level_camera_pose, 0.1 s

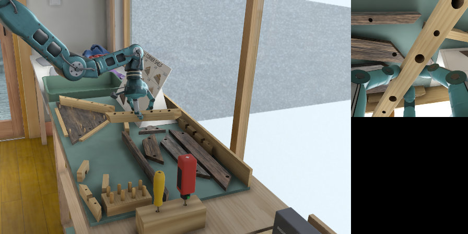R -112 588 1418, 19 96 23, 9 -25 96, 31, tips 0 -25 152, 20 12 151, -20 12 151. Base. Camera 725, 2 39 92, 100 -4 0
R472647604519596523509475596031t500500500i500500500m500500500 B500500500

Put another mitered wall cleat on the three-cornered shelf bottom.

R470648614525592530534463586016t500510496i497493498m502493498
